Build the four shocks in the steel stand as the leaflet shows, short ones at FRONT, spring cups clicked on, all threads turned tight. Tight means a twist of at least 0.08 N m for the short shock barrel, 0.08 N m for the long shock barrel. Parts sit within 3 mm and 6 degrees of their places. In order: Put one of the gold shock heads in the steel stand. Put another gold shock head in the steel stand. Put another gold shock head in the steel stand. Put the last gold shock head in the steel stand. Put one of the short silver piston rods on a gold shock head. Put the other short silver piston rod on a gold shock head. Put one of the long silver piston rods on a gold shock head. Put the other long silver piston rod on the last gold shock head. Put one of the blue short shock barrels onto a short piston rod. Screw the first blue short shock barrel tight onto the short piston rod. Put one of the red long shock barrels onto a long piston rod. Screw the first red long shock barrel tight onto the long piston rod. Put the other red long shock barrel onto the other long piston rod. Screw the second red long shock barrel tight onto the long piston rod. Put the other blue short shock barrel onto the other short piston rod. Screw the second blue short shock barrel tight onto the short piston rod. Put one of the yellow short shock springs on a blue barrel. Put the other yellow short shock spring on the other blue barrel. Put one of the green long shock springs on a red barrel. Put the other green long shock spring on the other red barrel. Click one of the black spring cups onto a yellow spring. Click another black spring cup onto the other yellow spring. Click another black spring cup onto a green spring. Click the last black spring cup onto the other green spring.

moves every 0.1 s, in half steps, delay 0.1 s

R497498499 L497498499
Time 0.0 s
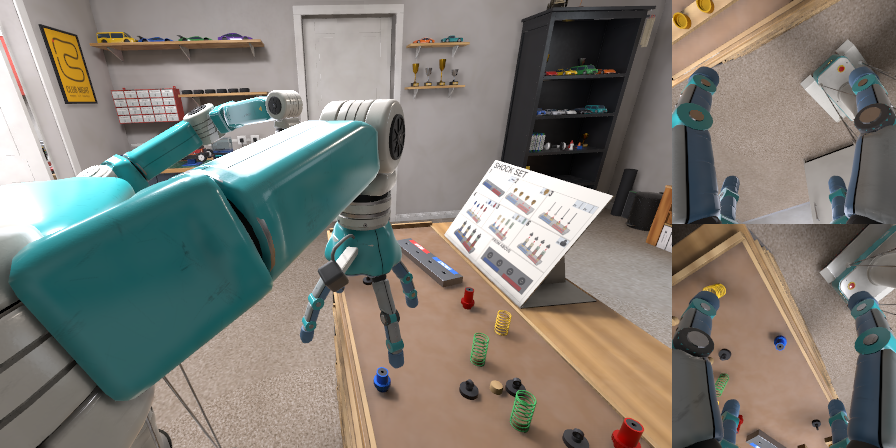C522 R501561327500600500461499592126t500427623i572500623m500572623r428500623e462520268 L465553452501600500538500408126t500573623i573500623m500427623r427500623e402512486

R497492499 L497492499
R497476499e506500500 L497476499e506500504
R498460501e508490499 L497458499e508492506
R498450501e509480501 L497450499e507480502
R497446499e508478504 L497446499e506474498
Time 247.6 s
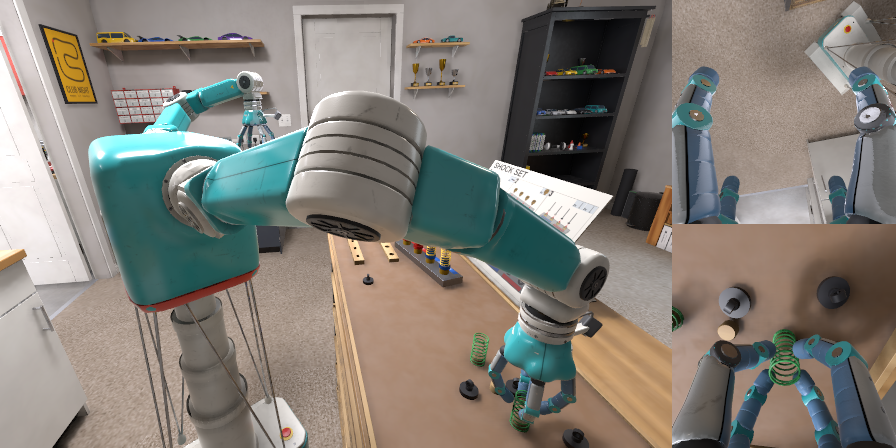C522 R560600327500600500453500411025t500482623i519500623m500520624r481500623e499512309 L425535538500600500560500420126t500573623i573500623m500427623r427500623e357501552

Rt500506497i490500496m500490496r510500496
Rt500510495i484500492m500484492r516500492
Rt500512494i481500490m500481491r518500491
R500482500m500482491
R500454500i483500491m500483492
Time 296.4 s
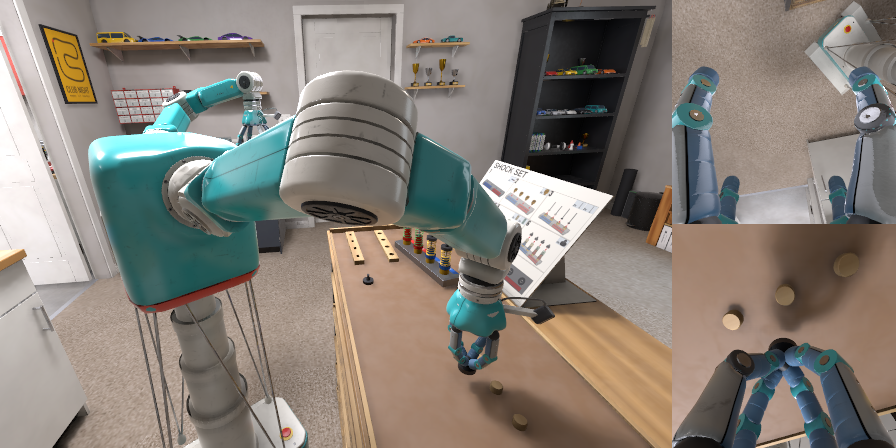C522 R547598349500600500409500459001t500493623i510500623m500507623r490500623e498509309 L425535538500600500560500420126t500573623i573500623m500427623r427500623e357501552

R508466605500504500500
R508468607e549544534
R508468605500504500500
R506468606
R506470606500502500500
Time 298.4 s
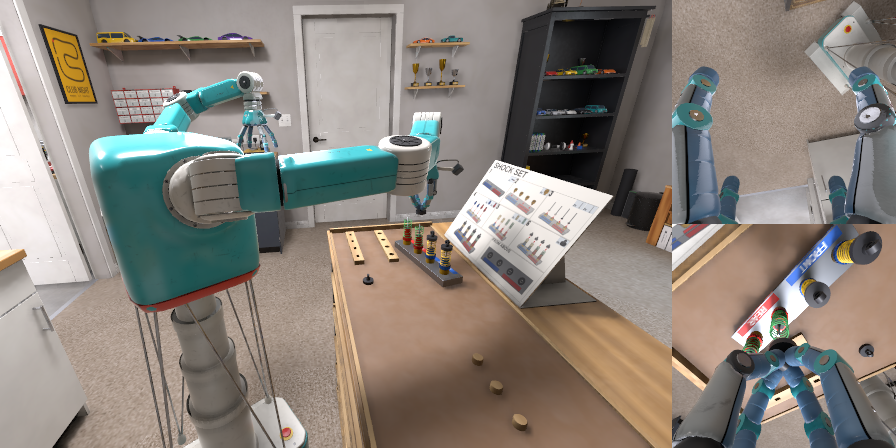C522 R555570456499600500404499471001t500493622i510500623m500507623r490500623e526527391 L425535538500600500560500420126t500573623i573500623m500427623r427500623e357501552

hold
hold
hold
R499502498
R499510496
R497520497
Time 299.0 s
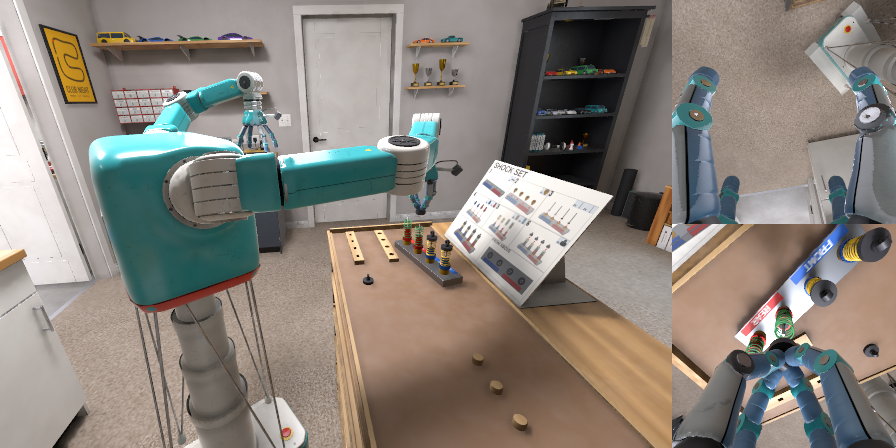C522 R556571457500600500404500471001t500493622i510500623m500507623r490500623e526528392 L425535538500600500560500420126t500573623i573500623m500427623r427500623e357501552

R497528499
R499526498
R499520498
R499514498
R497508499
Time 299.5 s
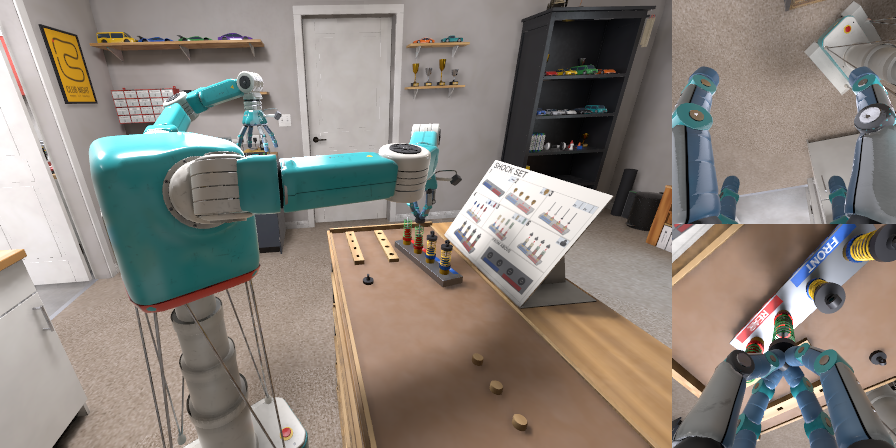C522 R555577457500600500404500471001t500493622i510500623m500507623r490500623e526531391 L425535538500600500560500420126t500573623i573500623m500427623r427500623e357501552

R497504499
R499502498
R499502498
R500502500
R498500501
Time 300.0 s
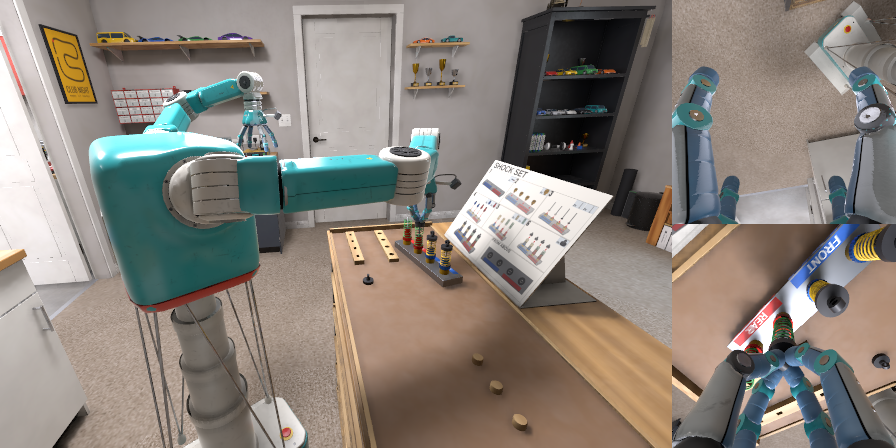C522 R555580457500600500404500471001t500493622i510500623m500507623r490500623e526532391 L425535538500600500560500420126t500573623i573500623m500427623r427500623e357501552

hold
hold
Rm500480485
R499498498
R499504498
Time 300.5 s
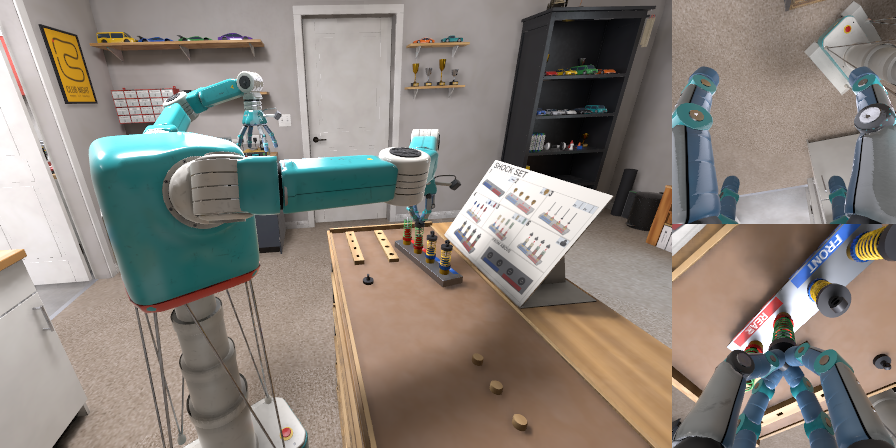C522 R555580457500600500404500471001t500492623i510500623m500506623r490500623e526533391 L425535538500600500560500420126t500573623i573500623m500427623r427500623e357501552

R499510498
R497516499
R497520499
R499520498
R499516498i480499489m500481488r521499488
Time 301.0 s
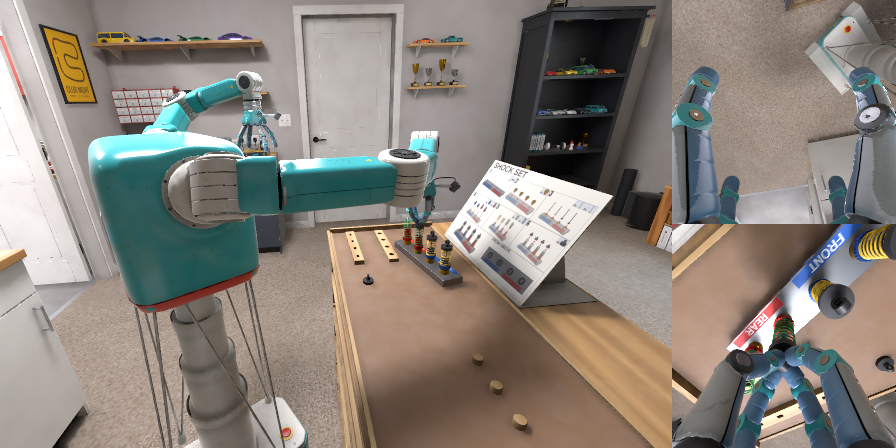C522 R555581457500600501404501471000t500493622i510500623m500506622r490500623e526534391 L424535538500600500560500420126t500573623i573500623m500427623r427500623e357501552

R499504498
R499494498
R499492498i480499488r521499487
hold
hold
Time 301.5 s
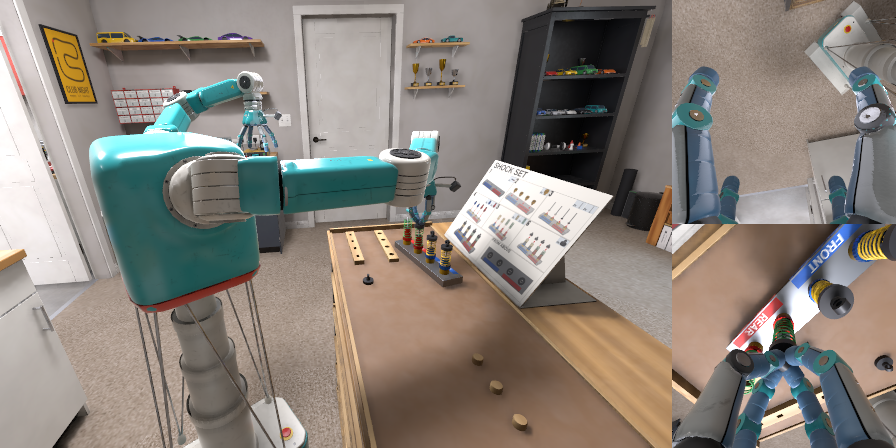C522 R555581457500600500404500471001t500492622i510500624m500506623r490500624e526533391 L425535538500600500560500420126t500573623i573500623m500427623r427500623e357501552

hold
R499494498t500509495i484499491m500485491r516499491
Rt500503498i494500497m500495497r506500497
R499492498t500499500i501500500m500501500r499500500
R497488499t500498500i502500500m500502500r498500500
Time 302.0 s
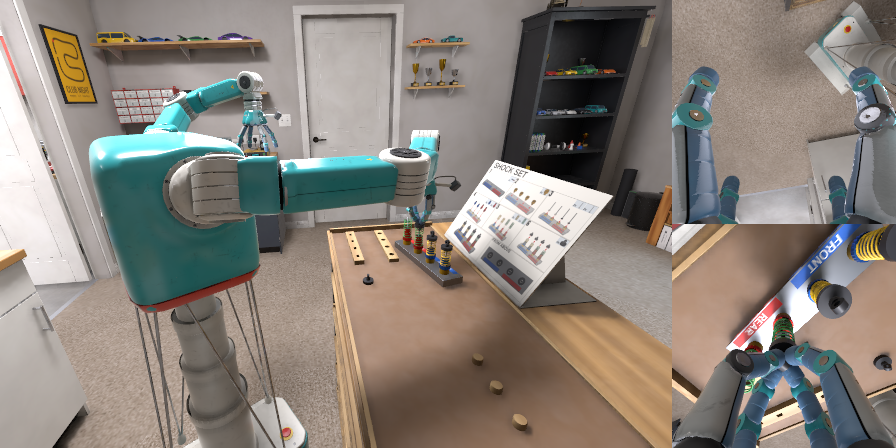C522 R555581457500600500404500471002t500492623i511500624m500507623r490500624e526533391 L425535538500600500560500420126t500573623i573500623m500427623r427500623e357501552

R497472499t500497500i503500500m500503500r497500500
R494462496500498500500t500496499i504500499m500504499r496500499
R472474478500486500500t500488500i511500499m500513500r489500499
R444498460500472500500m500513500
R429522446500466500500t500492501
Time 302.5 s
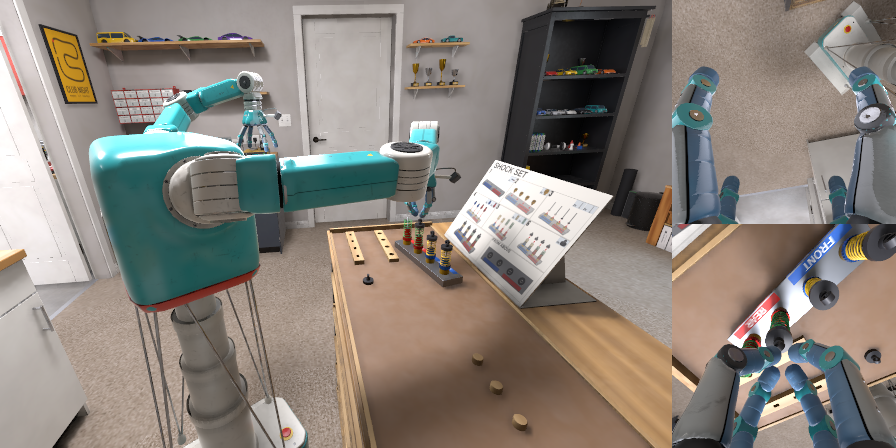C522 R553575455500600500406500467014t500485622i516500623m500513623r484500623e527530388 L425535538500600500560500420126t500573623i573500623m500427623r427500623e357501552

R424536443500464500500
R425542445498464501500i501500500
R425544445499466503500t500499500
R425546445501466502500
R425544445501464502500
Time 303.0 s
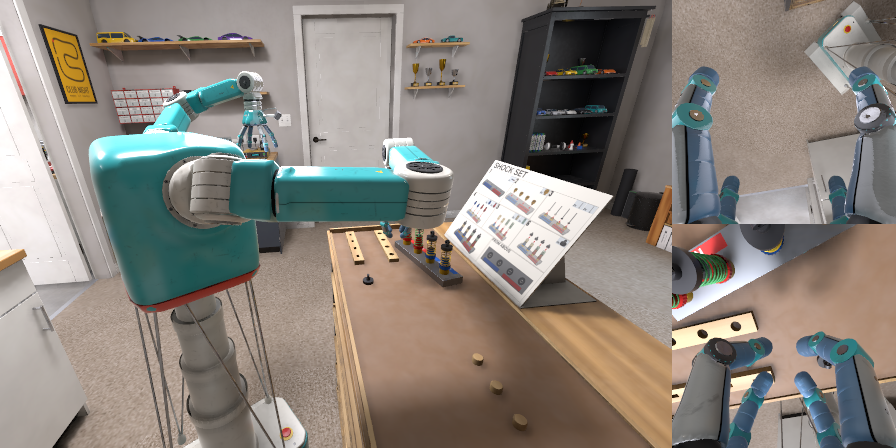C522 R533585440500600500421500438032t500477623i523500623m500523623r477500623e529536369 L425535538500600500560500420126t500573623i573500623m500427623r427500623e357501552

R428542448501464502500
R436540454500466500500
R454536465498466501500
R472530480498468501500
R487516492500480500500
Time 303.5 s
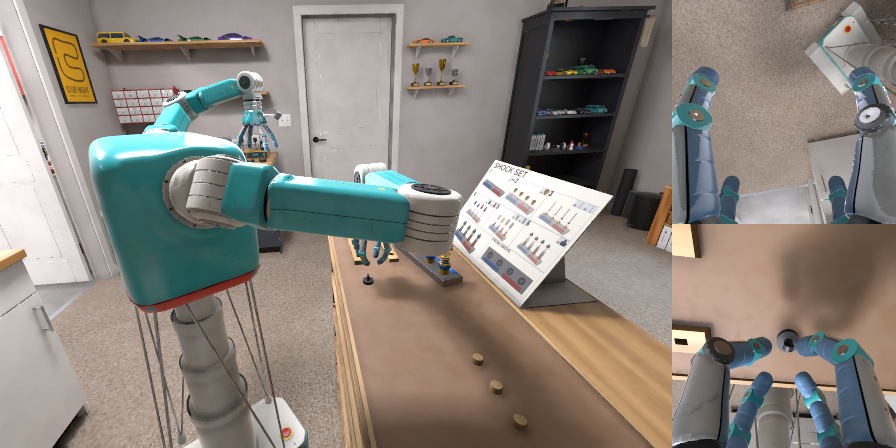C522 R516597428500600500446500416033t500477623i523500623m500523623r477500623e528541357 L425535538500600500560500420126t500573623i573500623m500427623r427500623e357501552

hold
hold
hold
R500500500500532500500
R500504500500566500500
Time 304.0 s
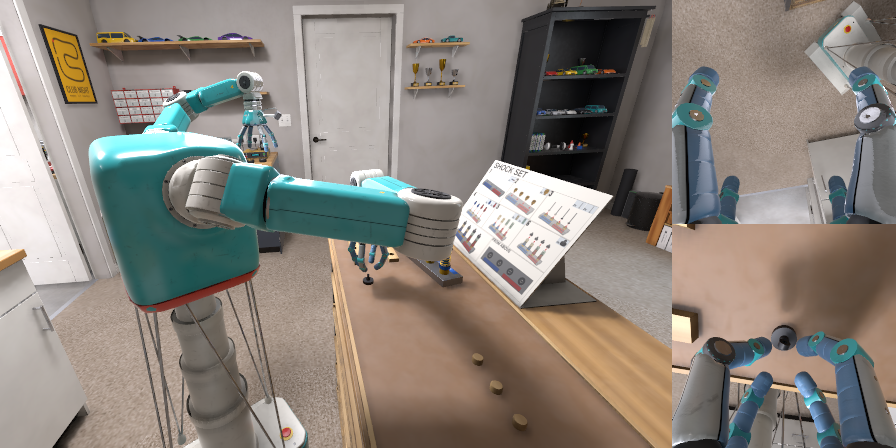C522 R514599427500600500451500413033t500477623i523500623m500523623r477500623e528543356 L425535538500600500560500420126t500573623i573500623m500427623r427500623e357501552

R499506498500578500500
R499506498500578500500
R499508498500578500500
R499512498500578500500
R500512500502578499500e497510499
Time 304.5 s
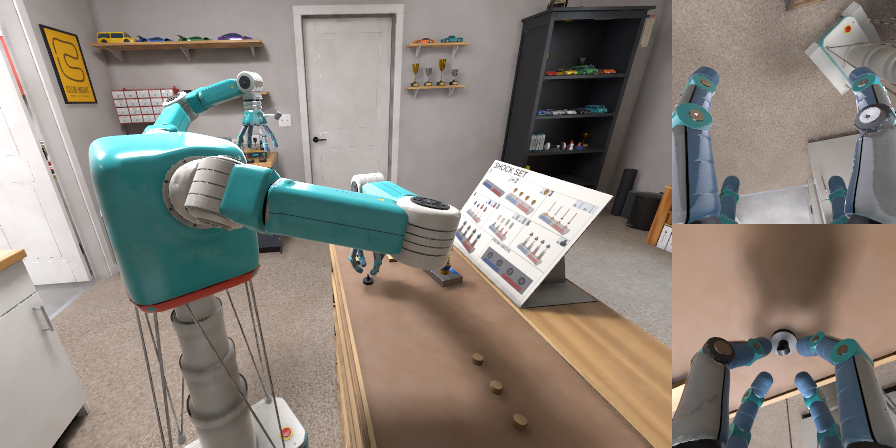C522 R515602427500600500406500467033t500477623i523500623m500523623r477500623e527546356 L425535538500600500560500420126t500573623i573500623m500427623r427500623e357501552

R500514500502574499500
R499518498500546500500
R497522499
R497514499500502500500
hold
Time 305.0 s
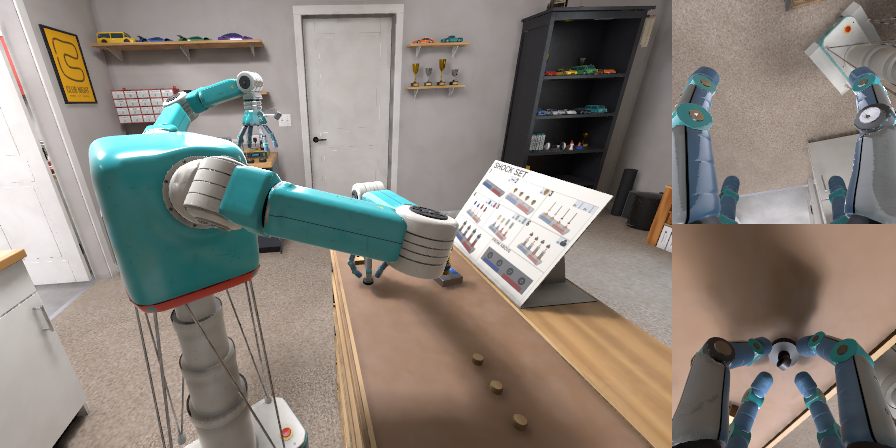C522 R515607426500600500400500509033t500477623i523500623m500523623r477500623e526550356 L425535538500600500560500420126t500573623i573500623m500427623r427500623e357501552

hold
hold
Rt500505500i495500500m500496500r505500500
hold
Rt500505500i495500500m500496500r505500500
Rt500505500i495500500m500495500r506500500
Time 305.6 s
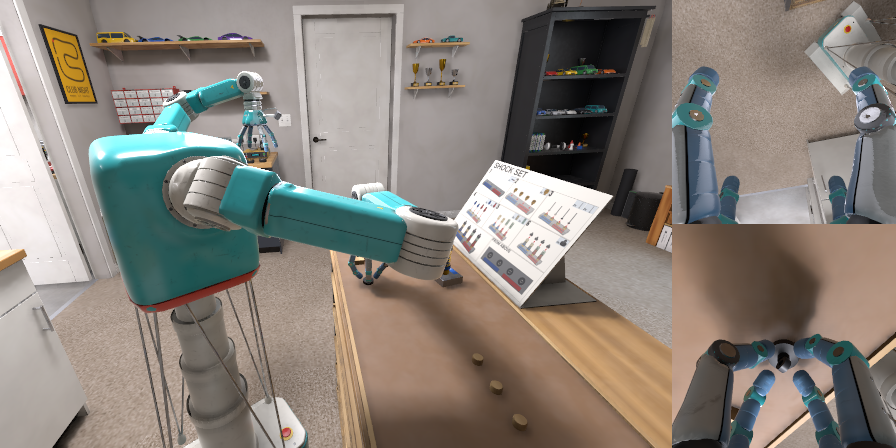C522 R515607426500600500400500509026t500481623i520500623m500520623r480500623e526550355 L425535538500600500560500420126t500573623i573500623m500427623r427500623e357501552

Rt500505500i495500500r506500500
Rt500505500i495500500m500495500r506500500
Rt500505500i495500500m500495500r506500500
Rt500505500i494500500m500495500r506500500
Rt500505500i494500500m500495500r506500500
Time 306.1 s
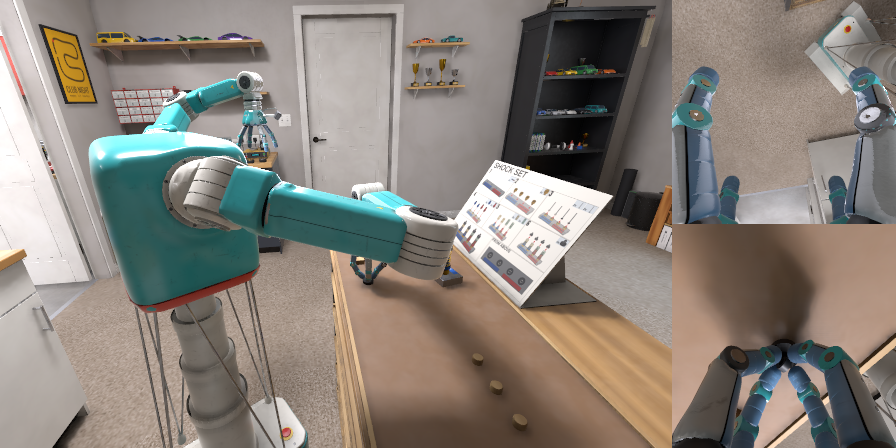C522 R515607426500600500400500509012t500489623i513500624m500514623r488500624e526550355 L425535538500600500560500420126t500573623i573500623m500427623r427500623e357501552

Rt500505500i499500499m500495500r502500499
Rt500505500m500495500
Rt500500499m500495500
Rt500502499i496500499m500498499r504500499
Rt500507496i489500495m500491494r512500494
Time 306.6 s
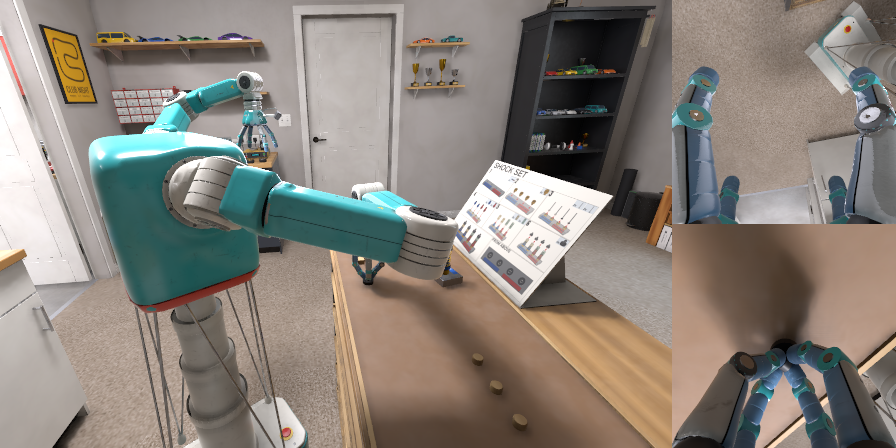C522 R515607426500600500400500509004t500492624i513500623m500509624r489500624e526550355 L425535538500600500560500420126t500573623i573500623m500427623r427500623e357501552

Rt500513493i482500491m500485490r518500490
Rt500515491i479500487m500481487r522500486
R500488500
R500470500
R508452512500498500500
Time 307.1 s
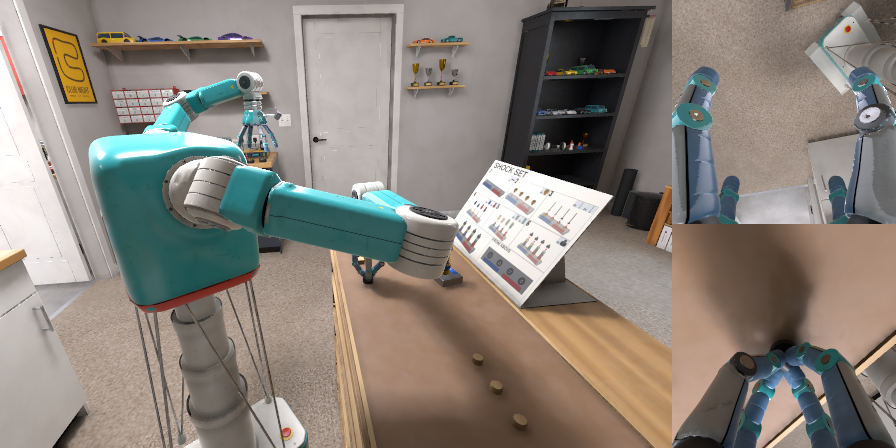C522 R515606427500600500400500509001t500494623i511500623m500508623r490500623e526550356 L425535538500600500560500420126t500573623i573500623m500427623r427500623e357501552

R523442532500492500500
R540440552500486500500
R551444563500484500500
R552448567500486500500
R553448569499486498500
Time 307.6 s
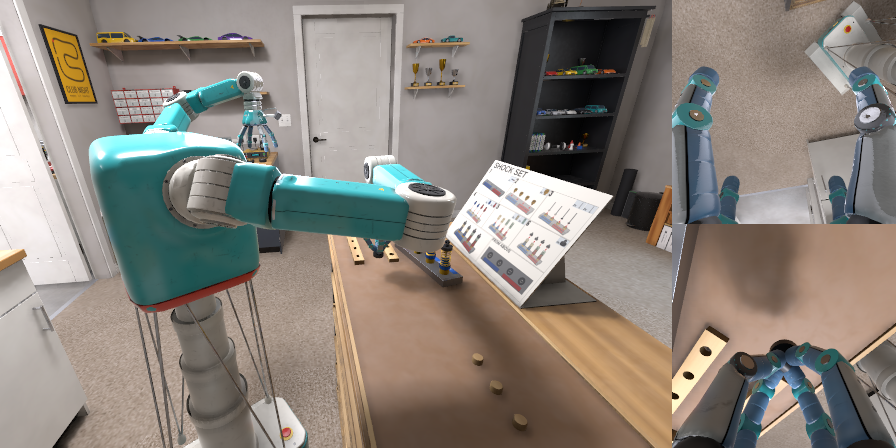C522 R524591438499600500400499499001t500494623i511500623m500508623r490500623e528543365 L425535538500600500560500420126t500573623i573500623m500427623r427500623e357501552

R553448571499486498500
R553450569500486500500
R554448568500484500500
R554448568501484497500
R552450567501486497500
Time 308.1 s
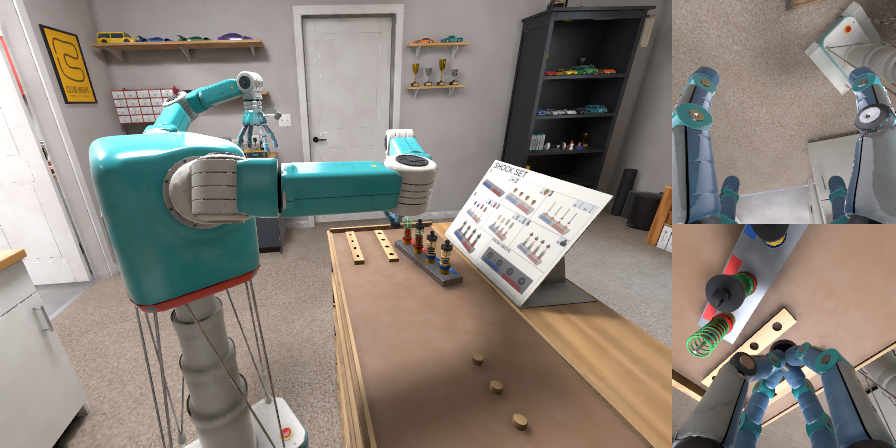C522 R539578458499600500401499485001t500494623i511500623m500508623r490500623e527535385 L425535538500600500560500420126t500573623i573500623m500427623r427500623e357501552

R550454561499486498500
R542466549499486498500
R530484539501486497500
R518496523502490499500
hold
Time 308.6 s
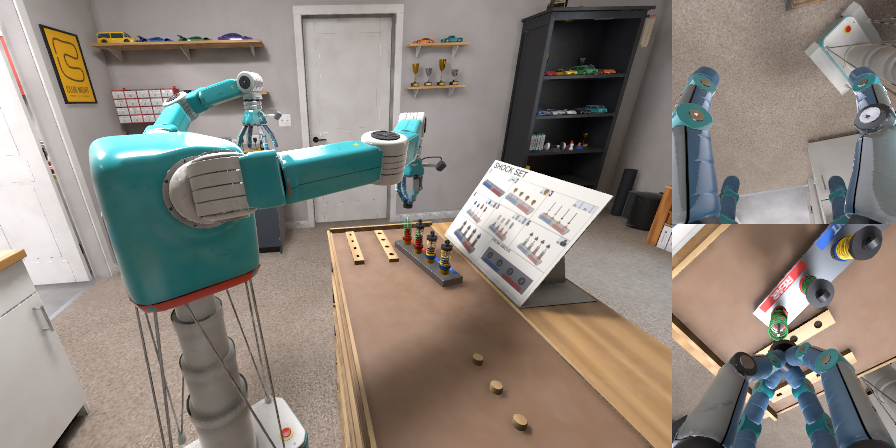C522 R550570472500600500404500472001t500494623i511500623m500508623r491500623e519527407 L425535538500600500560500420126t500573623i573500623m500427623r427500623e357501552

hold
R499496498499500498500
hold
hold
R499504498
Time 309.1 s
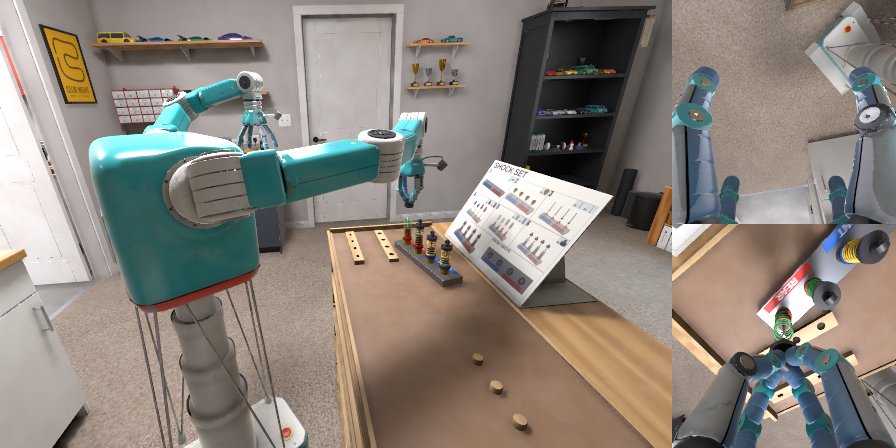C522 R551570472500600500404500471001t500494623i511500623m500508623r490500623e518526409 L425535538500600500560500420126t500573623i573500623m500427623r427500623e357501552

R501512497
R499522498
R497528499i481499488r521499487
R497526499
R499518498
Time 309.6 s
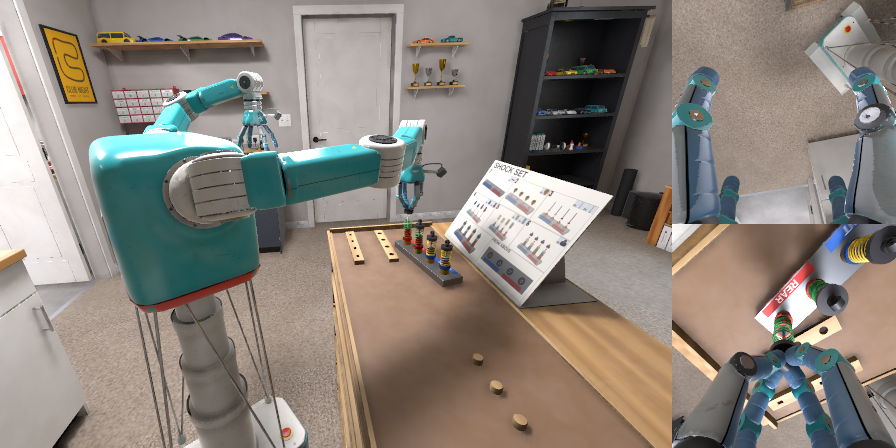C522 R551576472500600500404500471001t500494623i511500623m500508623r491500623e518529409 L425535538500600500560500420126t500573623i573500623m500427623r427500623e357501552

R499512498
R499508498
R500504500
R498502501
R497502499
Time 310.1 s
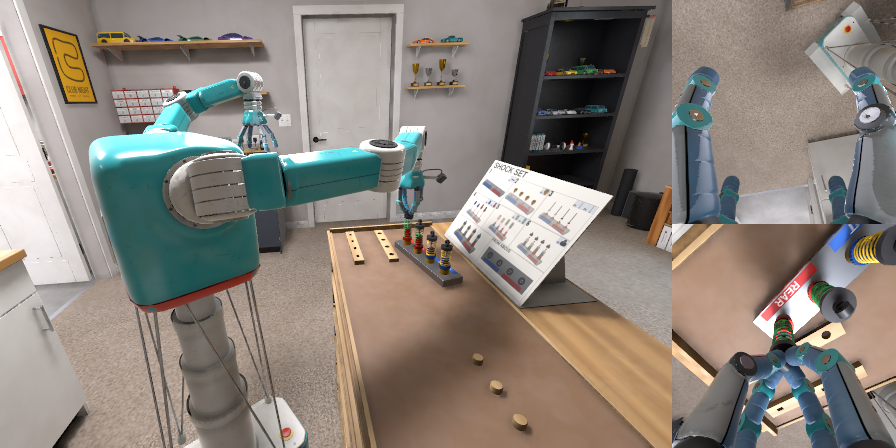C522 R551579472500600500404500471001t500494623i511500623m500508623r491500623e518531408 L425535538500600500560500420126t500573623i573500623m500427623r427500623e357501552

R497504499
R499504498
Ri481499488m500483489r521499487
Ri481499488r521499487
Ri481499488r521499487
R499502498i481499488r521499487
R499496498i481499488r521499487
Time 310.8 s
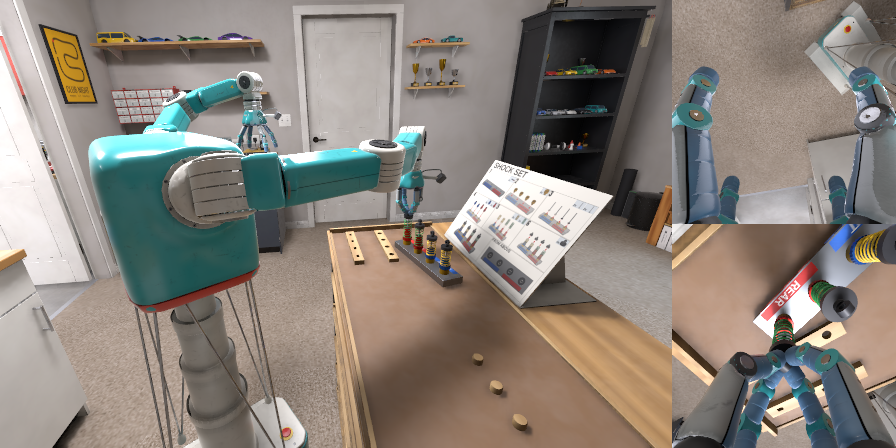C522 R551579472500600500404500471000t500494623i511500623m500508622r491500623e518531408 L425535538500600500560500420126t500573623i573500623m500427623r427500623e357501552

R499490498i481499488r521499487
R499490498t500514491i481499488r521499487
Ri481498488r521498487
Ri481498489r521498487
Ri481498488r521498487
Ri481498488r521498487
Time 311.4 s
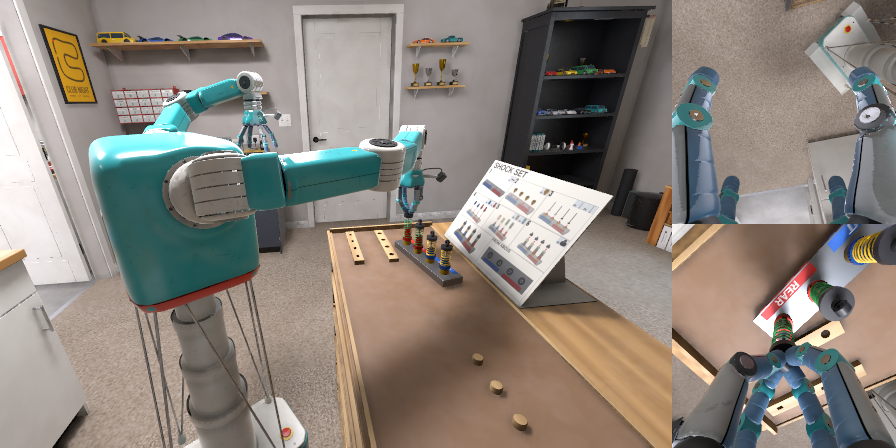C522 R551578472500600500404500471000t500494623i511500623m500508622r491500623e518530408 L425535538500600500560500420126t500573623i573500623m500427623r427500623e357501552

R497496499i481498488r521498487
R496496499i481498488r521498486
R497498499i481498488r521498486
R497502499i481498488r521498486
R497504499i481498488r521498487
R499504498i481498488r521498487
